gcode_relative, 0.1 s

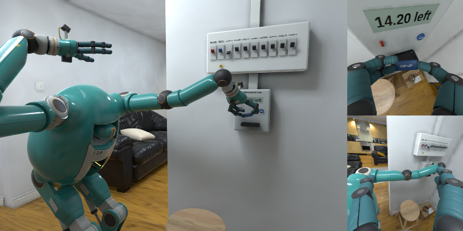R 254 -139 1239, 38 92 -7, 91 -37 17, 126, tips 0 -75 146, 12 74 147, -12 74 147. L 767 232 991, 35 66 -66, 91 -40 8, 39, tips 0 33 131, 12 -21 130, -12 -27 132. Camera 867 -814 1104, -40 91 -12, 91 41 -1

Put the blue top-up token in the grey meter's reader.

T2 G91 G1 X1.6 Y3.0 Z-0.4 A-0.2 B-0.1 C0.1 S25.0
